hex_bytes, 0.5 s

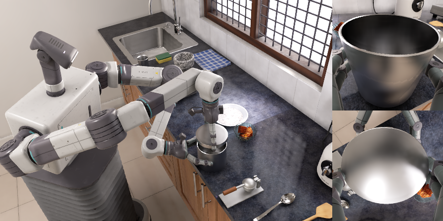R 83 827 871, 0 100 0, -2 0 100, 119, tips 0 -74 146, 12 62 147, -12 62 147. L 63 930 872, 97 26 1, 1 0 -100, 108, tips 0 63 147, 12 -62 148, -12 -61 148. Camera 995, -7 62 78, 99 12 0

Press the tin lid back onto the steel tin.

7FA81C84D8008008002CF8008008008008008008008008007FD7FC7FF8057FB80A436800800800800800800800800800
